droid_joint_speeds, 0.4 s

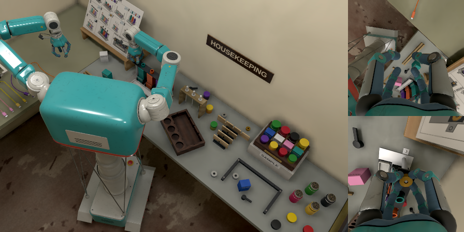R joints 83 21 -67 68 79 -91 121, 531 -39 142, 6 -1 -100, 52 -85 4, 19, tips 0 -16 122, 16 0 122, 0 17 123, -17 0 122. L joints 103 88 -88 123 -69 84 106, 369 321 270, -1 -1 -100, 60 80 -1, 35, tips 0 24 123, 24 0 123, 0 -24 123, -24 0 123. Torso joints 431. Base. Camera -757 -468 1545, 55 8 -83, 19 -98 4

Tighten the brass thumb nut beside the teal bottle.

[-0.07, -0.03, 0.11, -0.01, -0.11, -0.08, 1.70, 0.83, 0.000, -0.046, 0.024, 0.069, -0.003, 0.043, 0.003, 0.065, 0.039, -0.065, -0.004, 0.038, -0.01, 0.00, 0.00, 0.00, -0.01, -0.01, 0.00, 0.72, 0.000, 0.000, 0.000, 0.000, 0.000, 0.000, 0.000, 0.000, 0.000, 0.000, 0.000, 0.000, 0.003, 0.000, 0.000, 0.000]
